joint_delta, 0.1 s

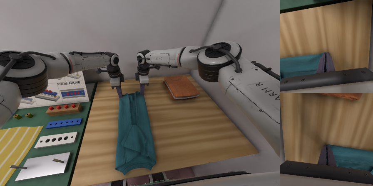R joints 96 4 -122 47 -61 70 126, 601 -77 777, 0 4 -100, -100 0 0, 4. L joints 96 3 -124 47 121 -70 -52, 598 69 776, 0 -3 -100, 100 1 0, 4. Torso joints 275. Base. Head -7 46. Camera 150 -10 1246, 69 -8 -72, -12 -99 0

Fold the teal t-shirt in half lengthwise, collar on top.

R525514498543492488524499 L528518499556483519533500
